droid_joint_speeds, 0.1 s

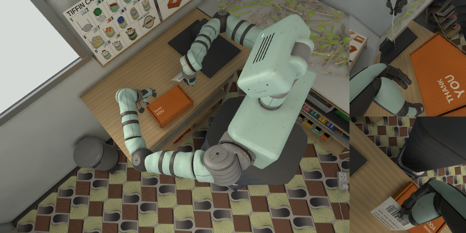R joints 81 38 -62 122 124 -131 -17, 403 -74 979, 69 -24 -68, -64 22 -73, 0, tips 12 32 104, 16 40 105, 4 41 104. L joints 64 40 -50 78 121 -85 -30, 527 88 887, -1 0 -100, 8 100 0, 41, tips 13 -13 104, 17 -66 105, 3 -66 105. Torso joints 242. Base. Camera 119 337 1764, 26 -25 -93, -84 -54 -9

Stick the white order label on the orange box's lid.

[0.35, -0.74, -0.12, -0.74, 0.03, 0.07, 0.19, 1.00, 0.000, 0.000, 0.000, 0.000, 0.000, 0.000, 0.000, 0.000, 0.000, 0.01, 0.04, 0.01, 0.08, -0.03, 0.01, 0.00, 0.49, 0.000, 0.000, 0.000, 0.000, 0.000, 0.000, 0.000, 0.000, 0.000, -0.013, 0.000, 0.000, 0.00]
